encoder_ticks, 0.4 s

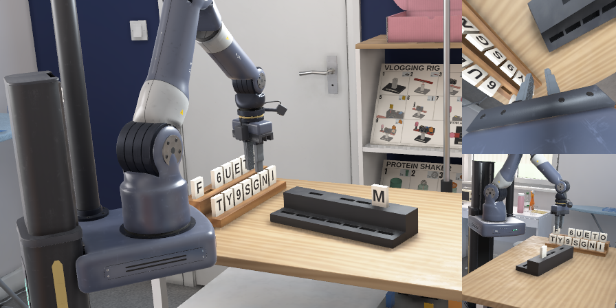R joints -38 35 96 0 49 21, 391 253 948, 0 -1 -100, 28 -96 1, 26. Torso joints 544. Base. Camera -296 -1511 1472, 32 91 -25, 93 -35 -7
1621,2442,3145,2043,2608,2291,26,544,0,0,2048

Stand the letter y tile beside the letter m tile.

1497,2444,3153,2050,2594,2195,26,544,0,0,2048
